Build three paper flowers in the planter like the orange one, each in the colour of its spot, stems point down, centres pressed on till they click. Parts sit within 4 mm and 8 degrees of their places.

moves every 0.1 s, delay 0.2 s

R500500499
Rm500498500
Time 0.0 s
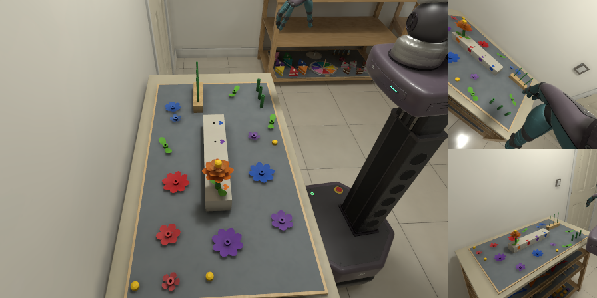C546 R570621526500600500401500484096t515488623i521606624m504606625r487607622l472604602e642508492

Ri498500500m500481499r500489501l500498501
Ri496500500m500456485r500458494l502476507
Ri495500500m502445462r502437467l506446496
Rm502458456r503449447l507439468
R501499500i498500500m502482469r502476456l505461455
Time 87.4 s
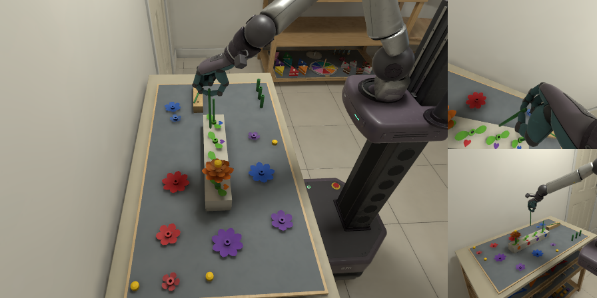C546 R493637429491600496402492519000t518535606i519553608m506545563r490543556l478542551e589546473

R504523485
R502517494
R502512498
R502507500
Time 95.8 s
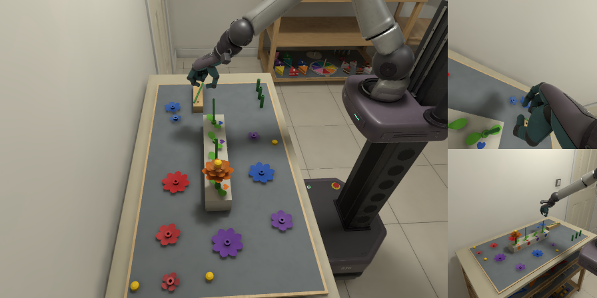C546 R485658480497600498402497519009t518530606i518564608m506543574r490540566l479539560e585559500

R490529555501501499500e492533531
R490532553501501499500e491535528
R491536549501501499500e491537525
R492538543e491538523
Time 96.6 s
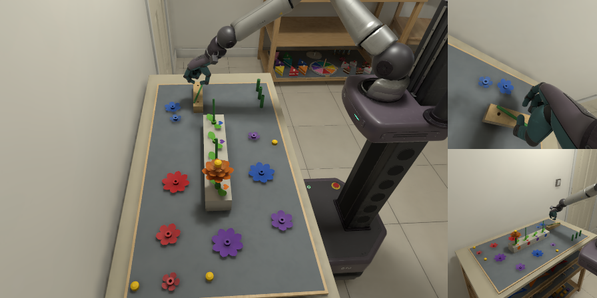C546 R477682516500600500402500519009t518530606i518564608m506543574r490540566l479539560e580584519

R501512502
hold
hold
hold
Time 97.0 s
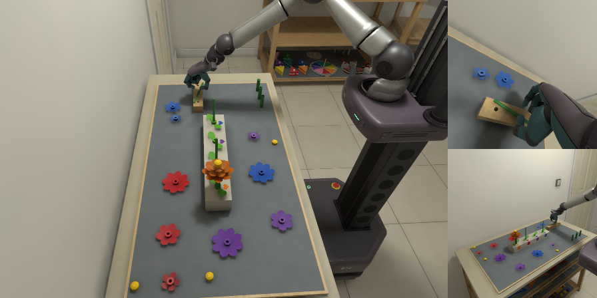C546 R477689519500600500402500519009t518530606i518564608m506543574r490540566l479539560e578587519

hold
hold
R500499498
hold
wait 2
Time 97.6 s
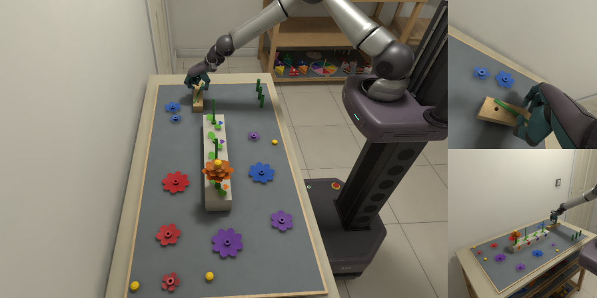C546 R477689518500600500402500519009t518530606i518564608m506543574r490540566l479539560e578587519

R502504499500501500500
R502508498
R501512498
R501511498
R501509500500501500500
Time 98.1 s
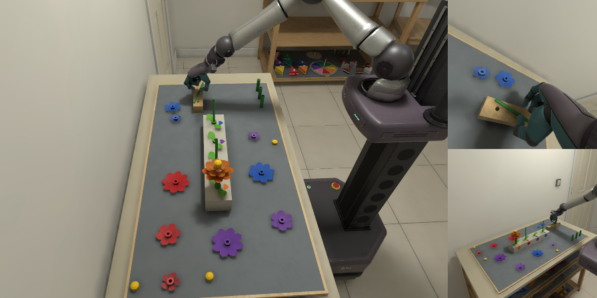C546 R477691518500600500402500520009t518530606i518564608m506543574r490540566l479539560e576588518

R501505500
hold
hold
hold
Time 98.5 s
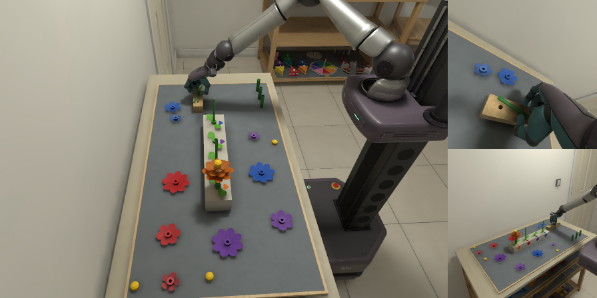C546 R477694518500600500402500521009t518530606i518564608m506543574r490540566l479539560e575589518

R501500499
R501502499
R501504499500499500500
R501505500
R501504500
hold
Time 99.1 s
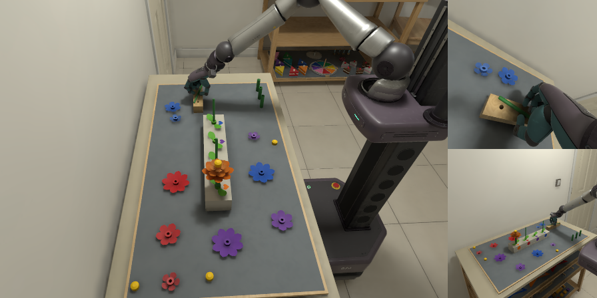C546 R477695518500600500402500521009t518530606i518564608m506543574r490540566l479539560e575589518

R501499499
Ri500500501
hold
hold
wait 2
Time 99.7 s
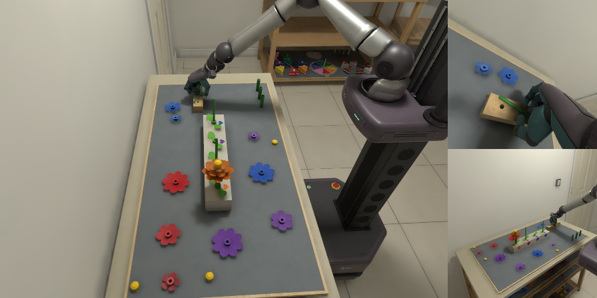C546 R477696518500600500402500520009t518530606i518564608m506543574r490540566l479539560e575590518

Rt500501500i500499501
Rt500505500i501495500
hold
Ri501495500
Rt500502500i500495500
hold
Rt500497500i500495500
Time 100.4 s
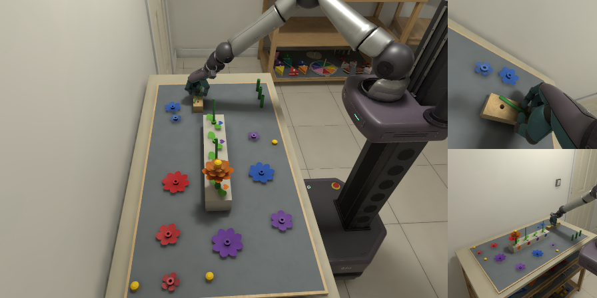C546 R477696518500600500402500520002t518534606i519559608m506543574r490540566l479539560e575590518

Ri501496500
Ri501496500
Rt500503499i500499499m500500499r500500499
R501499500t500506498i500498498m500500497r500500497l500500498
